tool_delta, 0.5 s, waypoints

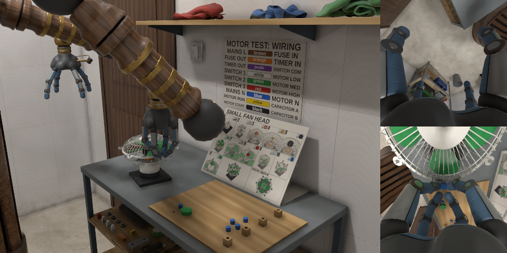R -116 478 1258, 0 100 1, 96 0 -29, 19, tips 0 -21 178, 22 1 178, 0 17 176, -16 0 175. L -573 310 1640, 0 100 0, 77 0 -64, 195, tips 0 110 179, 110 0 179, 0 -110 179, -110 0 179. Base. Camera 634, 0 28 96, 100 1 0

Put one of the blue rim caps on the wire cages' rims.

R498502497500500500513t500492500i508499500m500509501r491500501 L500500500500500500500 B500500500
